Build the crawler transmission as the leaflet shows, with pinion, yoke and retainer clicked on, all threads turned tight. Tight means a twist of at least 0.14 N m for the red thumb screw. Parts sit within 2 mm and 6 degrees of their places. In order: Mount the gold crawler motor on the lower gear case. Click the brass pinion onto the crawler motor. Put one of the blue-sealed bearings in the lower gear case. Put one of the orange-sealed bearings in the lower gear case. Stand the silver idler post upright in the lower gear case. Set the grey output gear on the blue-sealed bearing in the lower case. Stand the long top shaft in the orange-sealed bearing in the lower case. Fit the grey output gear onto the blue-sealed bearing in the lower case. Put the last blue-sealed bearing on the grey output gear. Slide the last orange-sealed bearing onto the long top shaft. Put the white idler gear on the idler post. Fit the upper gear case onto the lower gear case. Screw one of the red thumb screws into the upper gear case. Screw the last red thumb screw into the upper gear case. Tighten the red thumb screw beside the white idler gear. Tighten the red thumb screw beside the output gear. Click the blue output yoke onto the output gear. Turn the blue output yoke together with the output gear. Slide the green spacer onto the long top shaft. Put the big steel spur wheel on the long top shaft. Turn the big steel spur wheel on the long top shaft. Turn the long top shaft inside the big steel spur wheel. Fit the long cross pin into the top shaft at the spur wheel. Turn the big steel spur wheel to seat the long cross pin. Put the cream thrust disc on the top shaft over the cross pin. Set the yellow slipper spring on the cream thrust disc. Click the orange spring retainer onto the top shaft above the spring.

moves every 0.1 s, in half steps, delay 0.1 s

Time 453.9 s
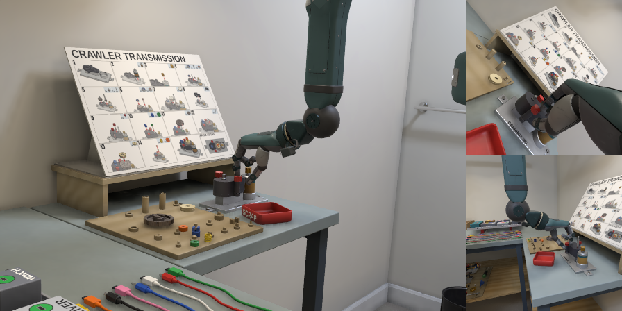C509 R508557563473592529421461548008t515530624i515563626m507543574e555431531

R480494479500494500500
R480498472500494500500t504505500
R493506470500494500500t508507500
R516518471t514509500
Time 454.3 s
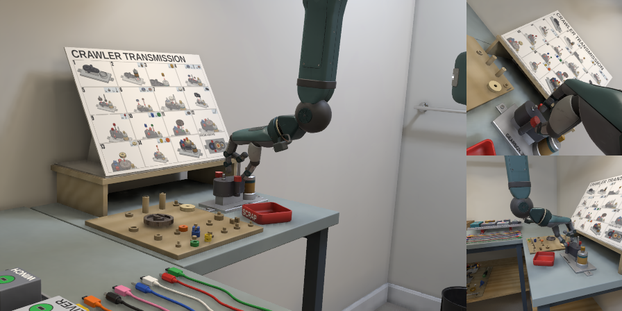C509 R504556560472592528419462544015t504523624i515563626m507543574e553431528

R530522484501502502500t514512499
R528514505501504502500t504504499
R523504522500506500500t498499500
R522502529499508498500
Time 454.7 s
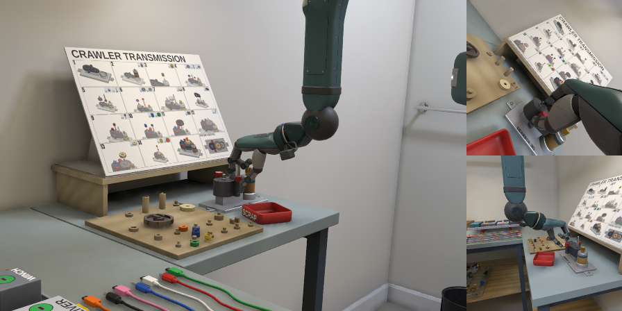C509 R508559557472591529419461544006t519533624i516566626m507543574e553433529

R521502527i499495498
R517500516498504501500i500492498
Rt499499500i500493498
R499500498
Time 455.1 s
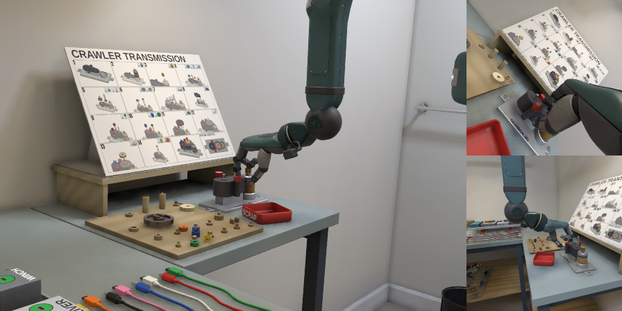C509 R512559561473592529421461548007t516531625i515563625m507543574e555433532

Ri500498500
Ri500499501
hold
R497492495
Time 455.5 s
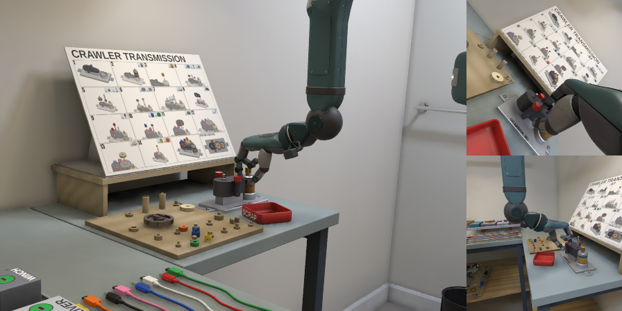C509 R511559561473592529421461548007t515530625i515562626m507543574e555433532

R493476490500496500500
R486468483500494500500i500499499
R479470473500492500500i500499499
R481482476500494500500i500501500
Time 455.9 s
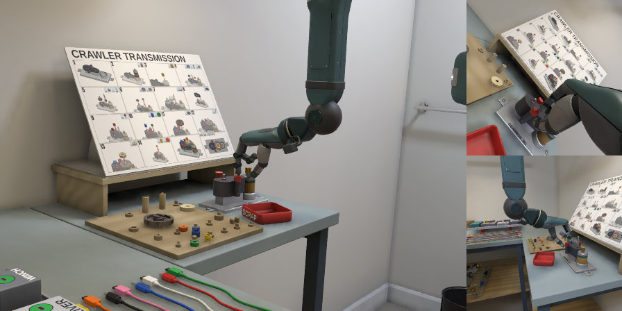C509 R509554559472592529420461546007t515530625i515561625m507543574e555428529

R487490489500496500500
Ri500501500
hold
hold
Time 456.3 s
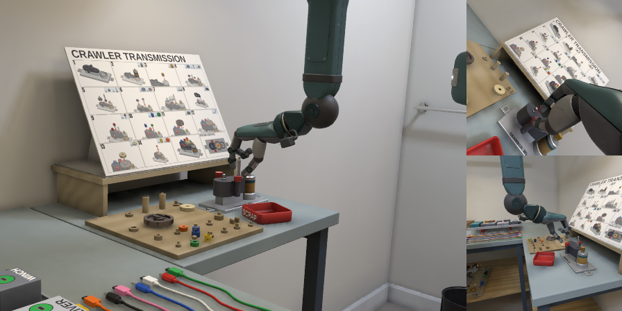C509 R507553557472592528419461544007t515530625i515562625m507543574e554427527

Rt500499500i500503501
Rt500490502i499513503
Rt500475502i499528502
Rt500464499i500536498
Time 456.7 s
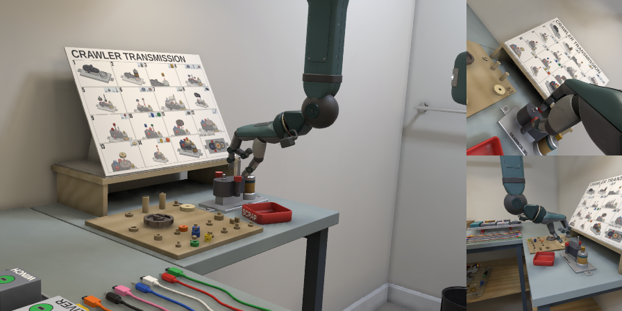C509 R507553557472592528419461544024t515520626i515576628m507543574e554427527

Rt500467497i501529496
hold
Ri500506498
hold
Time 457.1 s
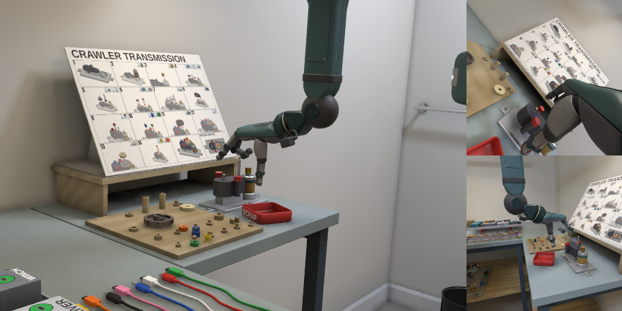C509 R507553557472592528419461544070t515489623i515603625m507543574e554427527

hold
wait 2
R501498502495502498500t500512502i500492501
R500496504489506497500t500516500i500487501
R499496507486508496500t500516497
